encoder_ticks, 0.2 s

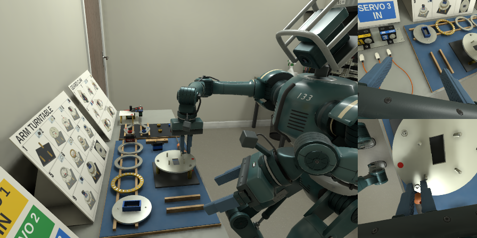R joints 88 20 -83 87 -92 97 -24, 482 -47 79, 0 0 -100, 100 2 0, 13. L joints 76 85 -67 119 -90 49 4, 490 309 170, 66 -39 -64, -51 -86 -1, 91. Torso joints 285. Base. Camera 650 693 495, -17 -92 -36, -98 17 3
3052,2271,1107,3041,1000,3147,1779,13,2911,3019,1291,3400,1027,2605,2090,91,285,0,0,2048

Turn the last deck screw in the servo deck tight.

3054,2271,1105,3041,1002,3145,1463,13,2912,3019,1291,3400,1027,2605,2090,91,285,0,0,2048
